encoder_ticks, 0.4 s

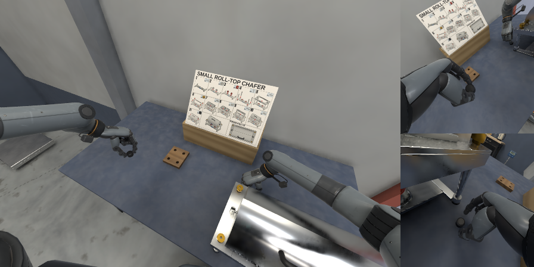R joints 37 44 -58 73 100 -64 -66, 482 -184 35, -25 -4 -97, 3 100 -5, 24, tips 17 18 124, 26 74 125, 6 44 75, -13 40 67. L joints 74 99 -95 110 129 -36 -31, 492 343 266, -19 -15 -97, -78 62 6, 10, tips 17 -27 123, 25 -62 125, 6 -45 63, -14 -42 57. Torso joints 799. Base. Camera 130 9 776, 70 8 -71, 12 -99 0
2464,2545,1386,2882,3182,1324,1297,24,17,18,124,26,74,125,6,44,75,-13,40,67,2888,3169,964,3301,3519,1634,1692,10,17,-27,123,25,-62,125,6,-45,63,-14,-42,57,799,0,0,2048

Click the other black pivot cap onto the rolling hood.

2454,2522,1383,2846,3176,1334,1271,23,17,19,124,26,73,125,6,44,76,-13,40,68,2888,3169,964,3301,3519,1634,1692,0,19,-37,121,24,-52,122,6,-45,63,-13,-42,58,799,0,0,2048
